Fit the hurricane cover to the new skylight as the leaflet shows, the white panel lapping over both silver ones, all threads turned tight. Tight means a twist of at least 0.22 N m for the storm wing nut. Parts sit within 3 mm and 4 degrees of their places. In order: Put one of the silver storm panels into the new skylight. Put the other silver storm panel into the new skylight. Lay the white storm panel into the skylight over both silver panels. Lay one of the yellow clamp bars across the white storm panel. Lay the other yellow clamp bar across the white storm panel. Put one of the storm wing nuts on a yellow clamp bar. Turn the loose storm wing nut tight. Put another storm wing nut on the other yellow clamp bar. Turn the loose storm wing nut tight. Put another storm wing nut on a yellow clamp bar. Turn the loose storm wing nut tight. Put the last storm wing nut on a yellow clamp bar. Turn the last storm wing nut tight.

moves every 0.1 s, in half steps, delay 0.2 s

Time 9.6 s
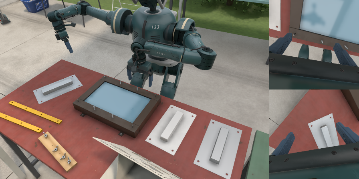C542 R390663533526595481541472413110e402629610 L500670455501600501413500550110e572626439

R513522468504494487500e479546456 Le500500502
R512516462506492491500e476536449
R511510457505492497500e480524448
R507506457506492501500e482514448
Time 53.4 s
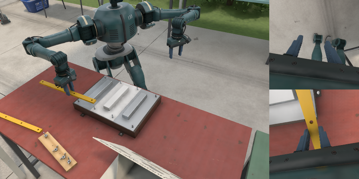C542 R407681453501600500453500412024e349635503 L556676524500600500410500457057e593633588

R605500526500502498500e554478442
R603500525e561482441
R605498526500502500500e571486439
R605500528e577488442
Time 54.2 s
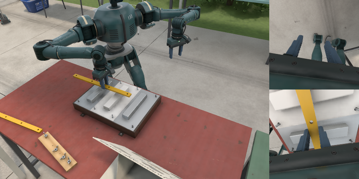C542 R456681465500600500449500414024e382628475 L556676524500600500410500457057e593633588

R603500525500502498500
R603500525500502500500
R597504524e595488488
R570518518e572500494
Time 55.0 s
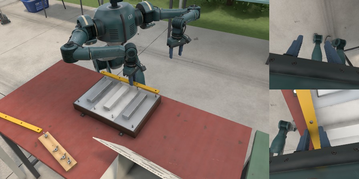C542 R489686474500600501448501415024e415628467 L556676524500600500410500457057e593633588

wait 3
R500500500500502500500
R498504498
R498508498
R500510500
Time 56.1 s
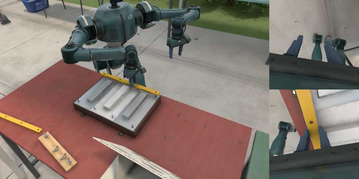C542 R489689473500600500447501415024e414629467 L556676524500600500410500457057e593633588

R500510502
R500510500
R500510500
R500510500
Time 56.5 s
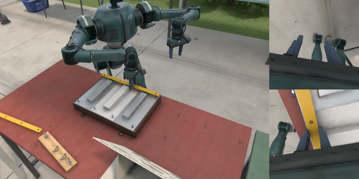C542 R489692473501600500447501415024e414631467 L556676524500600500410500457057e593633588

R500510500
hold
hold
R498502502500500500512
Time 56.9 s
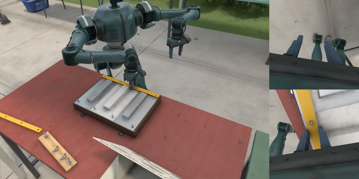C542 R489694473500600500447501415024e415632467 L556676524500600500410500457057e593633588

hold
hold
hold
hold
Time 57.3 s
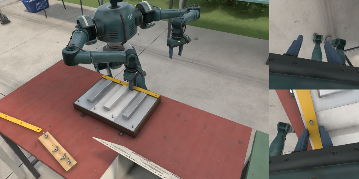C542 R489694473500600500447500415036e415632467 L556676524500600500410500457057e593633588

hold
R500474498
R496448497500500500512
R471436491
R440442482
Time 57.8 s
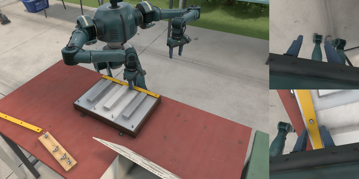C542 R489690473500600500447501415036e414631467 L556676524500600500410500457057e593633588

R416464472500498500500
R402488469
R396500468500498502500
R394502468500496502500
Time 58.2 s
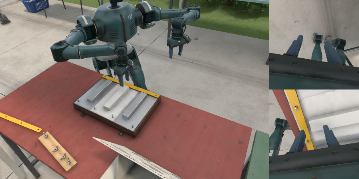C542 R472681468501600500448501415048e396627470 L556676524500600500410500457057e593633588

R394502468e406504539
R396500468502498500500
R396500468500498500500
R396500468500498502500
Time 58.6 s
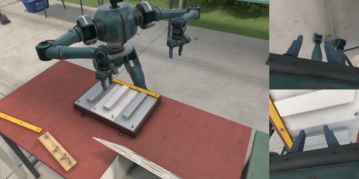C542 R452681462501600500450500414048e380629475 L556676524500600500410500457057e593633588

R396500468500498502500
R396500468500498500500
R394502468500496500500
R396502468
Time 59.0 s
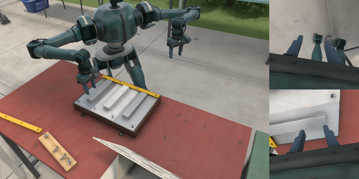C542 R426681454501600500451501413048e360632490 L556676524500600500410500457057e593633588

R396500468500498502500
R396500468500498502500
R396502468500498502500
R396502468500498502500
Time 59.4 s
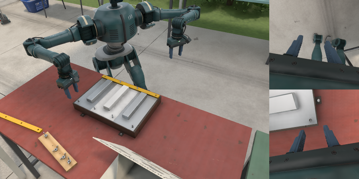C542 R406681448501600500453501412048e352634499 L556676524500600500410500457057e593633588

R396500468500496500500
R396500468
R396500468500498502500
R396500468500498502500
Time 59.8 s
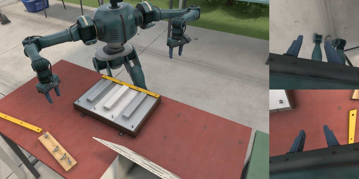C542 R383681441502600500455501411048e347636506 L556676524500600500410500457057e593633588

R396500468
R396502468500498502500
R396502468500496502500
R398506469
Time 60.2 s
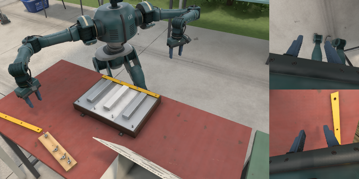C542 R360681434502600500456501410048e346636508 L556676524500600500410500457057e593633588

R406522470
R417542474500496502500
R442564480
R464578488e516504476
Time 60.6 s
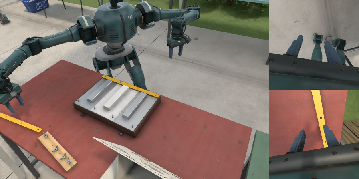C542 R338685428502600500458501409048e350635502 L556676524500600500410500457057e593633588

R483574493e511504486
R494560497
R500534500
hold
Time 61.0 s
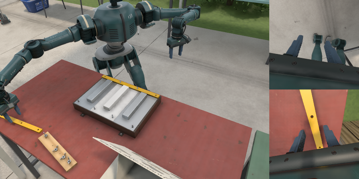C542 R331700425501600500459500409048e354637497 L556676524500600500410500457057e593632588

hold
hold
R502510498498500498494
R502518498498500498488
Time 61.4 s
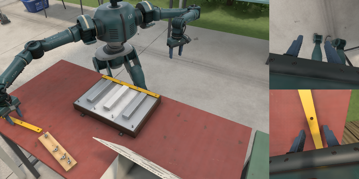C542 R331703425501600500459500409048e354637496 L556676524500600500410500457057e593632589

R500522498
R500520500
R500512500
hold
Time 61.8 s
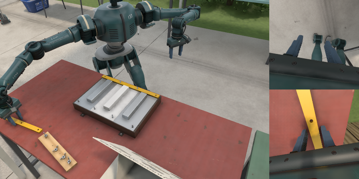C542 R332707425502600499459500409036e354638496 L556676524500600500410500457057e593632589

hold
R500500500500500500464
hold
hold
hold
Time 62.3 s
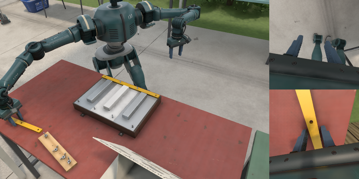C542 R332708425502600499459500409035e355639495 L556676524500600500410500457057e593632588

hold
hold
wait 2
R500474500
R500446500
